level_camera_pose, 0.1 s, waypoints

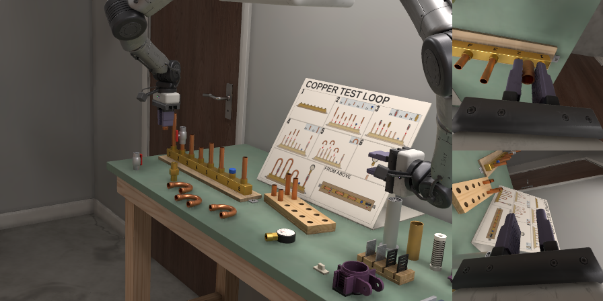R 354 353 1257, -57 0 82, 0 -100 1, 27. L -184 430 1926, 0 100 0, -56 0 83, 18. Base. Camera 586, 1 26 97, 100 -5 0
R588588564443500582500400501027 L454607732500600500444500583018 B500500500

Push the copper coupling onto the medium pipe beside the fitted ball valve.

R589588564443501582499400501026 L471602727500600500442500582000
